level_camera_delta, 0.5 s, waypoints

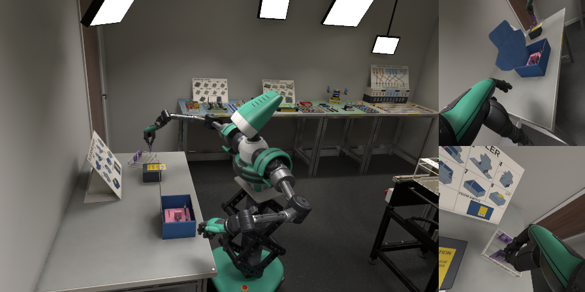R -403 817 1877, -1 100 0, -99 -1 16, 0, tips 15 39 124, 25 49 125, 6 52 125, -10 41 57, -22 41 51. L 30 823 975, -16 98 12, 80 20 -56, 96, tips 15 12 123, 23 -106 124, 6 -106 125, -10 -40 66, -21 -39 60. Base. Camera 1845, 3 40 92, 100 -7 0

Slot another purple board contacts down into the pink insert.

R571504374499488502500t503515495i498494498m499493497r500502499l500501499 L500500500t500500500i500500500m500500500r500500500l501500500 B500500500
